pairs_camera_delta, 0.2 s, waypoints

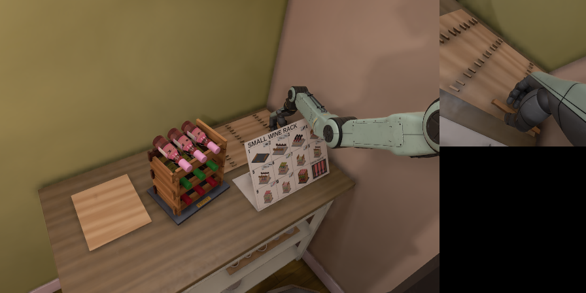R 293 -59 1434, 14 88 46, -44 -37 82, 20, tips 19 37 148, 31 76 150, 8 76 150, -13 48 80. Base. Camera 1012, 6 -71 -70

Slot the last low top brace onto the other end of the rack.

position x=-2 y=+18 z=+17 rotation rx=-0.1 ry=+0.1 rz=-0.2 grip=+1 thumb thumb_x=+0 thumb_y=+0 thumb_z=+0 index index_x=+0 index_y=+0 index_z=+0 middle middle_x=-1 middle_y=+0 middle_z=+0 ring ring_x=+0 ring_y=+0 ring_z=+0 | base forward=+0 left=+0 turn_left=+0.0
